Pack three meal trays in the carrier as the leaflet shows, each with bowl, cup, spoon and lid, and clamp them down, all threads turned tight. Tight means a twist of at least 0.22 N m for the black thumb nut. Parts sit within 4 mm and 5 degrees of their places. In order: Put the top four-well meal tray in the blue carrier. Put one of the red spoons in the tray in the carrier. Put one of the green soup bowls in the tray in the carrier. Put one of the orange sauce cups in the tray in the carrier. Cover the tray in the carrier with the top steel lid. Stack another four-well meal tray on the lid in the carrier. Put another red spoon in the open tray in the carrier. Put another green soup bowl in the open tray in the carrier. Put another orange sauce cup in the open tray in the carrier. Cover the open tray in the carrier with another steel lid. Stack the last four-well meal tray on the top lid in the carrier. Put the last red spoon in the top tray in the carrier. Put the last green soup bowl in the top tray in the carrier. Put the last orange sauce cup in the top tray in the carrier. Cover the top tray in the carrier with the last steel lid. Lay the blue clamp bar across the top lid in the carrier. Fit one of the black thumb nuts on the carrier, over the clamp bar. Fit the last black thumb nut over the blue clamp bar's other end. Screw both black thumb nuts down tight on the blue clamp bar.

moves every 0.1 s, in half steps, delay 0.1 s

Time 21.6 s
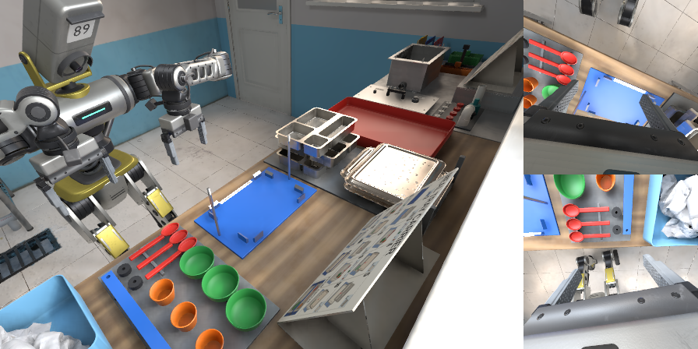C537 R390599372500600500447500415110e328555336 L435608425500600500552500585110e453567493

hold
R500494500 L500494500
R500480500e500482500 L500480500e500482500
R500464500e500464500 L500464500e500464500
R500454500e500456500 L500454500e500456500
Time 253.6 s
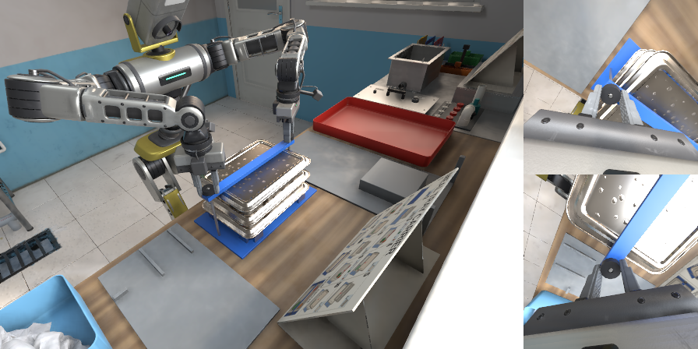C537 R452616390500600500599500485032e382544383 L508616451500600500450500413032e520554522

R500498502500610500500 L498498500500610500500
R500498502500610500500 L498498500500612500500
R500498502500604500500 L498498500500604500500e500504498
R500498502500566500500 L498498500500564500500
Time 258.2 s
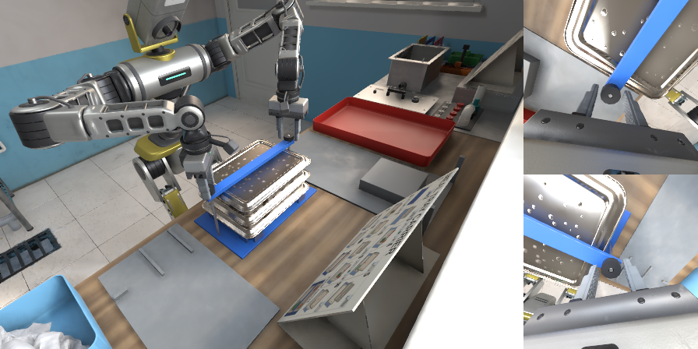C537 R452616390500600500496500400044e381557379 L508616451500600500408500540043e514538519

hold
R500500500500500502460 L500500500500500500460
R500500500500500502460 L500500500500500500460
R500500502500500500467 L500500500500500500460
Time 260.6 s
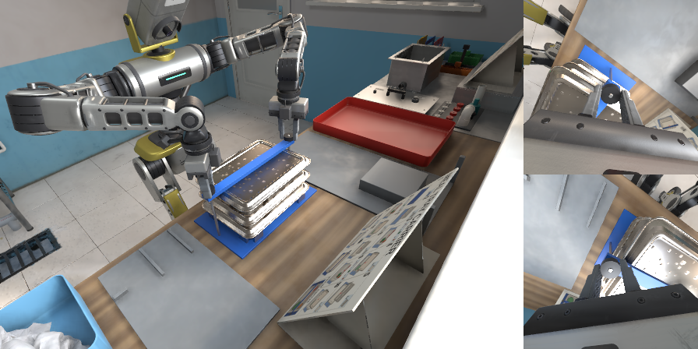C537 R452616390500600500520500598032e381549381 L508616451500600500586500449032e519550522

R498498502500602500500 L498498500500602500500e502506500
R498498502500604500500 L498498500500602500500
R500498502500604500500 L498498500500602500500
R500498500500596500500e503484506 L498498500500596500500e502506502
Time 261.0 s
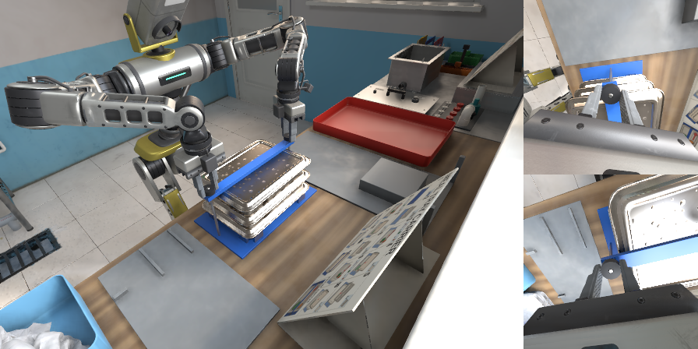C537 R452616390500600500577500564031e381547382 L508616451500600500536500407032e519552522

R500498500500586500500 L498498500500586500500
R500498500500578500500 L498498500500580500500
R500498500500576500500 L498498500500576500500
R500498500500576500500 L498498500500576500500e500500500
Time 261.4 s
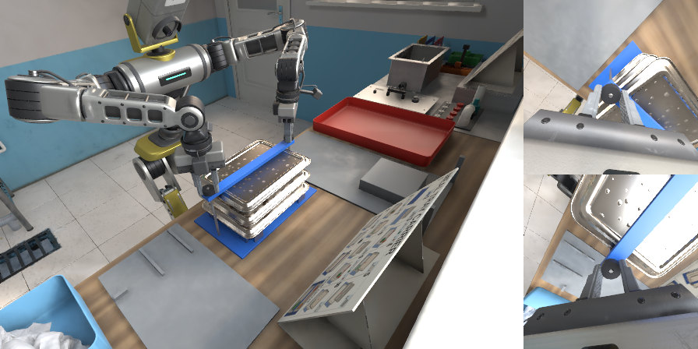C537 R452616390500600500600500500031e382544383 L508616451500600500468500405032e520554522

R500498500500576500500 L498498500500576500500
R498498500500560500500 L498498500500560500500
R498498500500532500500 L500498500500532500500
hold
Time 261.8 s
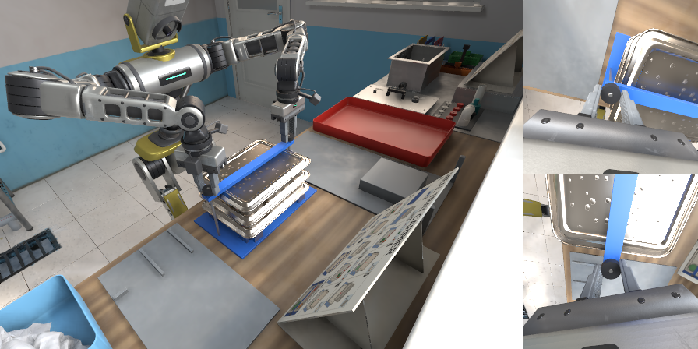C537 R452616390500600500593500462031e382543383 L508616451500600500433500426033e520555522

hold
L500498500500522500500
L500498500500544500500
L500500500500552500500
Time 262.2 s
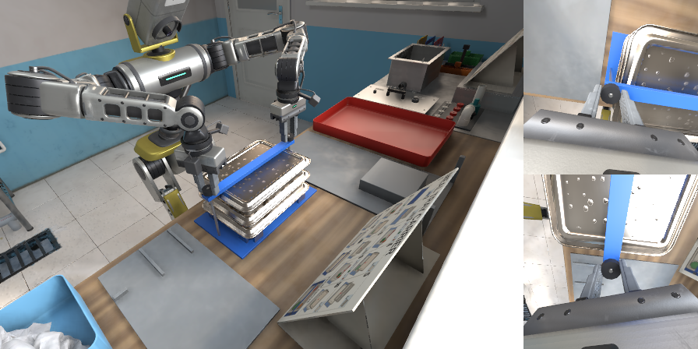C537 R452616390500600500592500461031e382543383 L508616451500600500425500434033e520555522

L498500500500548500500e500498502
L498500502500530500500
hold
hold
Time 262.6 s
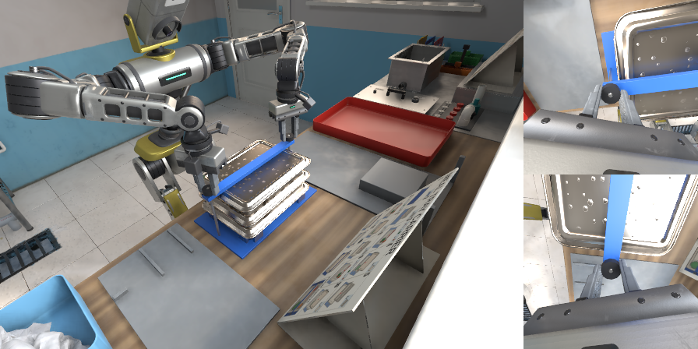C537 R452616390500600500592500461031e382543383 L508616451500600500410500456031e520555522

R498498500500502502521 L500500500500502500521
hold
R500500500500502500500
L500500500
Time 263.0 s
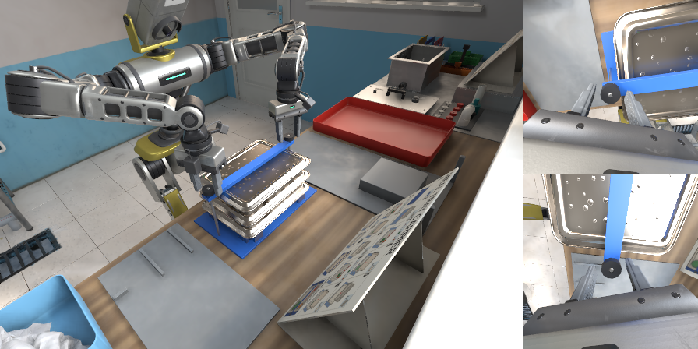C537 R452615390500600500592500460052e382543383 L508616451500600500410500457052e520555522

R500500500 L500498500
R500490500 L500490500
R500478500 L500480500
R498462500 L500462502
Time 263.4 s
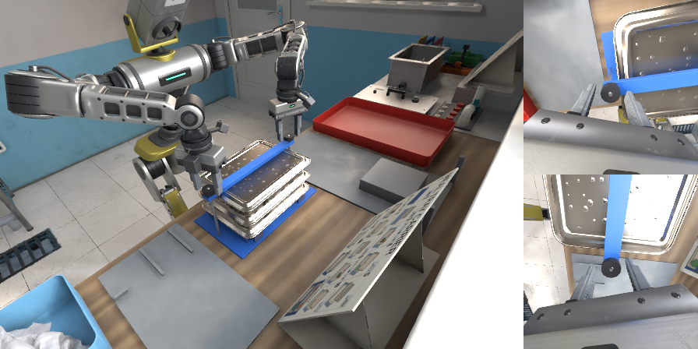C537 R452614390500600500592500460052e382543383 L508614451500600500410500457052e520555522

R494448497 L500448504
R483444494 L504444517
R469448490e465478506 L508448533
R457458487 L510456546
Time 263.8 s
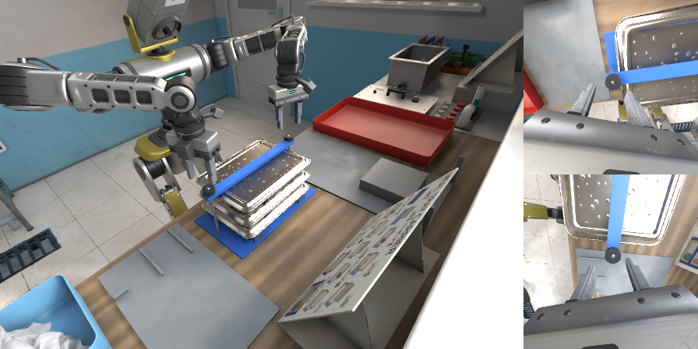C537 R449603389500600500592500460052e379539384 L509604454500600500410500457052e519551524

R452468484 L512468550
R461480487 L509480539e499494540
R477488493 L505488525e497490524
R488496497 L503496510e499496510
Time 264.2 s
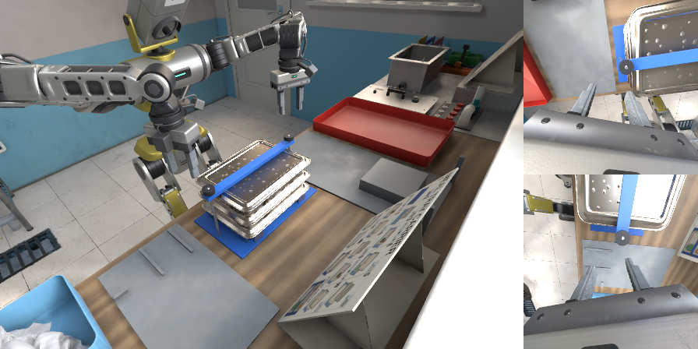C537 R441597386500600500592500460052e369537385 L511597463500600500410500457052e519550534

hold
hold
L500500500
hold
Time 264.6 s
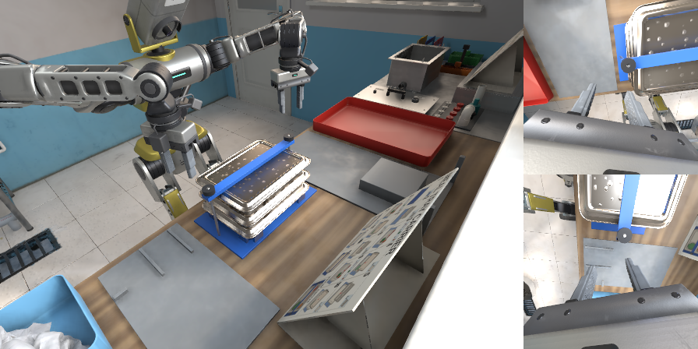C537 R440597386500600500592500460052e368537385 L511597464500600500410500457052e519549535

hold
hold
hold
hold
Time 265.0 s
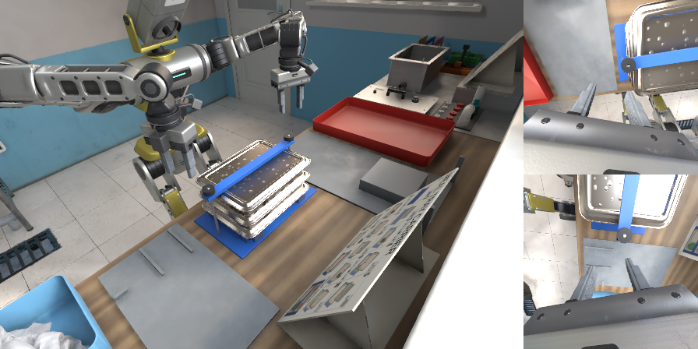C537 R440597386500600500592500460052e368537385 L511597464500600500410500457052e519549535

hold
hold
hold
hold
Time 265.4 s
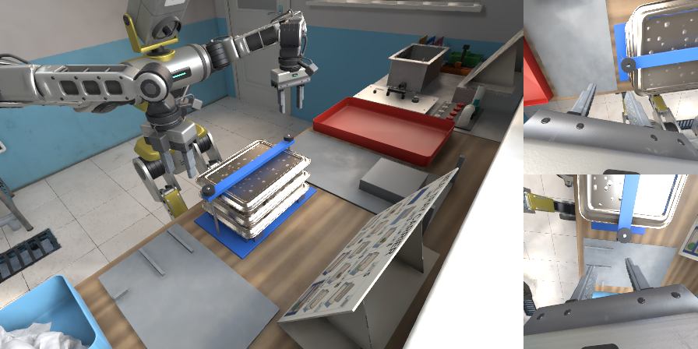C537 R440597386500600500592500460052e368537385 L511597464500600500410500457052e519549535

done
